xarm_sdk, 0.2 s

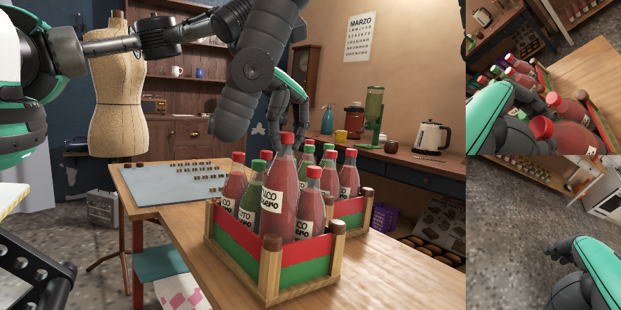R 355 -423 359, -1 1 -100, 94 -35 -1, 96, tips 15 -12 123, 21 106 124, 4 106 125, -13 107 122, -28 104 102. L 520 -47 284, 3 1 -100, -95 -31 -3, 20, tips 14 -29 124, 23 -64 126, 5 -64 126, -10 -43 56, -22 -42 51. Base. Camera 262 -520 368, 31 93 -21, 95 -31 6
right.set_servo_cartesian([355.3, -423.4, 358.8, -179.5, -0.4, 69.4])
right.set_gripper_position(850)
right.move_thumb(15.0, -12.0, 123.1)
right.move_index(21.1, 105.7, 124.2)
right.move_middle(4.0, 106.2, 125.3)
right.move_ring(-12.5, 106.7, 121.6)
right.move_little(-28.2, 104.4, 102.2)
left.set_servo_cartesian([520.2, -46.9, 284.0, -178.2, -0.2, -71.7])
left.set_gripper_position(181)
left.move_thumb(14.0, -28.5, 124.4)
left.move_index(23.5, -64.0, 125.5)
left.move_middle(5.3, -64.0, 126.0)
left.move_ring(-10.0, -42.7, 55.7)
left.move_little(-21.9, -42.0, 50.8)
base.move(0.0, 0.0, 0.0)

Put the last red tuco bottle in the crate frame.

right.set_servo_cartesian([354.4, -423.2, 359.2, -179.6, -0.4, 69.4])
right.move_thumb(14.9, -11.9, 123.1)
right.move_index(21.1, 105.6, 124.3)
right.move_middle(3.9, 106.2, 125.3)
right.move_ring(-12.6, 106.7, 121.6)
left.set_servo_cartesian([519.4, -46.3, 278.1, -178.2, -0.2, -71.8])
left.set_gripper_position(45)
left.move_thumb(15.1, -51.6, 116.4)
left.move_index(21.5, -51.5, 121.1)
left.move_middle(5.4, -51.4, 120.3)
left.move_ring(-10.1, -42.7, 55.6)
left.move_little(-21.5, -41.8, 51.1)
base.move(0.0, -0.1, 0.0)
